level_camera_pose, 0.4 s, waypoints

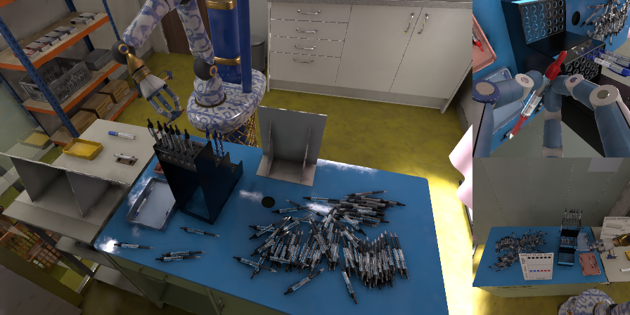R -258 584 760, 55 75 -38, 30 -60 -74, 7, tips 0 -18 147, 7 6 147, -6 5 147. Base. Camera 858, -5 73 68, 100 7 0
R436646440555575462530440426007t500500500i500500500m500500500 B500500500

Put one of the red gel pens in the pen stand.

R439631435571546447472450418000t500506498i494494496m507494496
